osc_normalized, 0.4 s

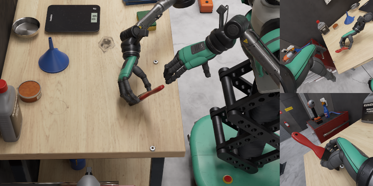R 505 223 79, -55 63 -55, 74 68 4, 45, tips 15 17 124, 21 77 126, 4 77 125, -13 77 121, -28 73 109. L 384 321 284, 0 0 -100, -100 0 0, 96, tips 15 12 123, 21 -106 124, 4 -106 125, -13 -107 122, -28 -104 102. Camera 582 1242 1271, -4 -65 -76, -100 4 3

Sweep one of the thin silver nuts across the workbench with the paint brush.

[0.142, -0.155, 0.017, -0.023, -0.021, -0.008, 0.38, 0.000, 0.000, 0.000, 0.000, 0.000, 0.000, 0.000, 0.000, 0.000, 0.000, 0.000, 0.000, 0.000, 0.000, 0.000, 0.000, 0.000, 0.000, 0.000, 0.000, 0.000, -1.00, 0.000, 0.000, 0.000, 0.000, 0.000, 0.000, 0.000, 0.000, 0.000, 0.000, 0.000, 0.000, 0.000, 0.000, 0.000]
